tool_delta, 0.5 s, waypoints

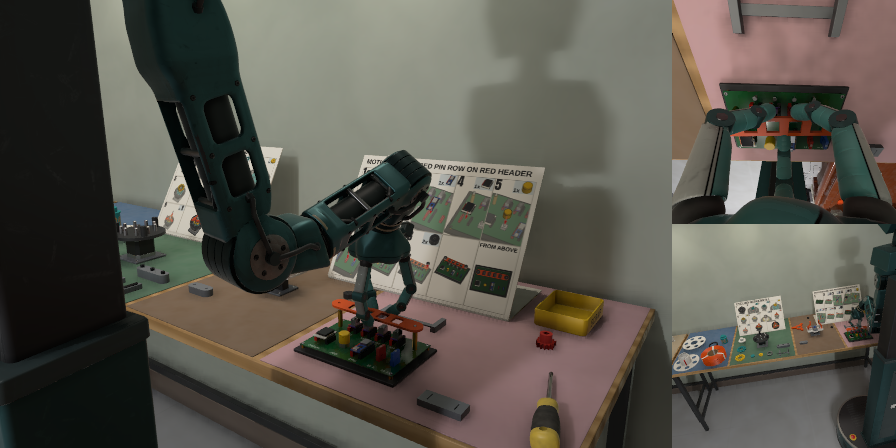R 66 356 835, 0 100 0, 41 0 -91, 30, tips 0 -20 150, 16 9 150, -28 16 153. Base. Camera 414, 0 24 97, 100 2 0

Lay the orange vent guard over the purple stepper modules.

R500500505500500500485t500503499i494496498m514492495
